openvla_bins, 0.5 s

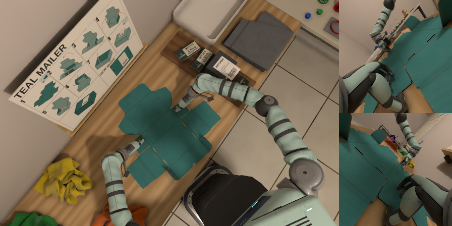R 60 -23 1228, -17 33 93, -78 53 -33, 29, tips 12 11 91, 13 68 91, 5 37 62. L -152 162 1186, 13 6 99, -67 74 4, 29, tips 13 -11 91, 13 -68 91, 5 -37 62. Base. Camera 1197, 0 -22 -98

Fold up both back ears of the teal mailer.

123 128 112 125 126 129 88 128 129 128 128 128 128 128 128 128 132 119 115 130 130 127 90 128 128 128 128 128 128 128 128 128 128 128 128
